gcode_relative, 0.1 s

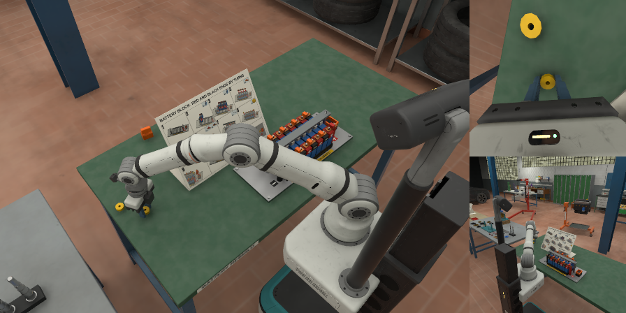R 585 450 15, 0 1 -100, 46 -89 -1, 29. Base. Camera -139 691 1117, 47 -44 -76, -69 -72 -1

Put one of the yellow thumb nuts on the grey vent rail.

G91 G1 X0.1 Y0.0 Z3.3 A0.0 B0.0 C0.0 S19.6
